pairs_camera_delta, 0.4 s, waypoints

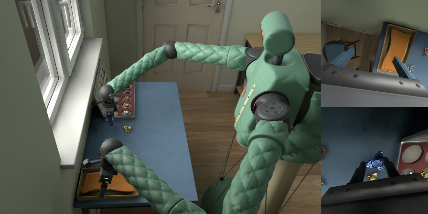R -301 83 1725, -3 78 63, -24 -62 75, 51. L -241 318 1202, -28 75 59, -5 -63 78, 110. Base. Camera 1217, 2 -78 -63

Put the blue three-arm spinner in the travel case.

R: position x=+9 y=-105 z=+116 rotation rx=-0.2 ry=-6.5 rz=-5.3 grip=-10 | L: position x=+0 y=+0 z=+0 | base forward=+0 left=+0 turn_left=+0.0
